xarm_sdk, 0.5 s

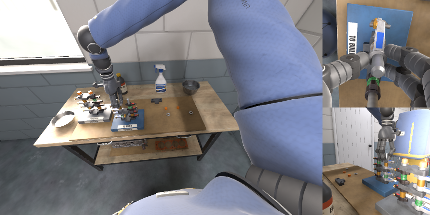R 672 109 196, 0 1 -100, 99 -12 0, 17, tips 0 -21 176, 15 20 178, -15 17 178. Base. Head -15 45. Camera 136 -24 655, 67 -18 -72, -26 -97 0
arm.set_servo_cartesian([672.1, 108.5, 196.0, -179.7, -0.5, 83.2])
arm.set_gripper_position(94)
arm.move_thumb(0.0, -20.9, 176.2)
arm.move_index(15.2, 20.0, 177.9)
arm.move_middle(-15.2, 17.1, 177.7)
base.move(0.0, 0.0, 0.0)
head.move(-15.1, 45.4)

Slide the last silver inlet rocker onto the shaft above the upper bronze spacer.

arm.set_servo_cartesian([671.5, 108.9, 196.0, -179.8, -0.5, 83.2])
arm.set_gripper_position(158)
arm.move_thumb(0.0, -26.0, 176.4)
arm.move_index(15.2, 25.6, 178.2)
arm.move_middle(-15.2, 24.6, 177.8)
